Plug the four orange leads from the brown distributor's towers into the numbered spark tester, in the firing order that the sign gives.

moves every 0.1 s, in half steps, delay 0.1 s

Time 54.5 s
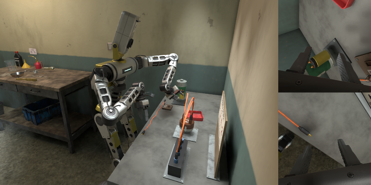C522 R506648500516595472555468423056e461615455 L583649593565557549429570513056e570575619

R503528524476478519500e576462522 L465528589527498526500
R508530521477480523500e576468533 L456528593526498527500
R511532519478482525500e573470540 L448528592524500528500
R511532519480484529500e571468544 L446530589520504530500e477530570
R509530518483486529500e566466547 L448530581519506531500e469538584
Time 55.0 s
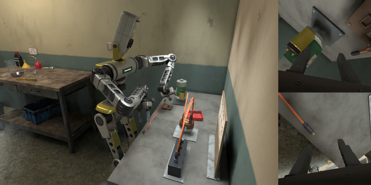C522 R508656506504589454575467442056e481605462 L572656617551558563415546527056e567577630

R505530516485488533500e560466548 L452528571515506533500e463534578
R503530512487490533500e552470548 L460526557514510534500e462522565
R499528510490490534500e545472547 L469526545511514533500e466514556
R496522509493492535500e536478544 L477522535507516531500e468508548
R495516508496494533500e527484537 L482518525504516530500e469504542
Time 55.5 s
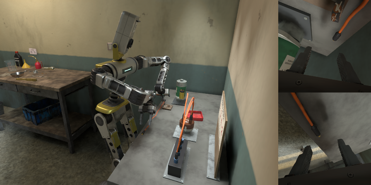C522 R509664509483580442588485454056e497597475 L561664633539563567409514539056e558585649

R496510505499496526500e518488526 L489512513502512522500e477502531
R497506502500498516500e512490516 L496508505499508514500e484502517
L500504500500506507500e494500509
hold
R499500498500500500500
